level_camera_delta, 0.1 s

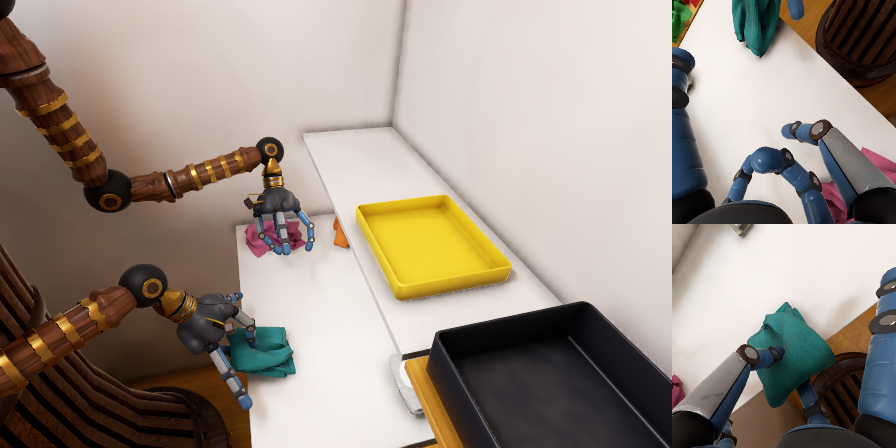R -185 741 529, 55 82 14, -80 57 -21, 7, tips 0 -11 179, 146 0 158, 0 15 181, -146 0 158. L -137 709 835, 14 85 -52, -97 0 -26, 64, tips 0 9 176, 139 0 161, 0 -75 179, 26 0 113. Camera 1615, 2 59 81, 100 -3 0

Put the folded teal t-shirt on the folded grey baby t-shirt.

R518471501498502509493t500508496i500500500m500493497r500500500 L500500500500500500501t500500500i500500499m500500500r499500500
